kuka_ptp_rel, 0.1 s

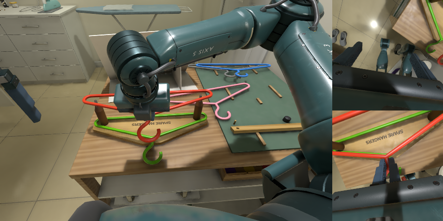R joints 107 32 -95 125 -94 95 115, 389 -108 139, 33 -15 -93, -39 -92 1, 8. L joints 122 44 -95 111 118 -98 68, 380 165 239, 0 0 -100, 0 -100 0, 110. Torso joints 258. Base. Head -24 43. Camera 105 -34 431, 67 -30 -68, -41 -91 0

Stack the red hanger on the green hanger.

R: PTP_REL {A1 -2.03, A2 -0.33, A3 -1.72, A4 0.20, A5 -2.94, A6 -1.12, A7 0.94}
R: GRIP(0.0)
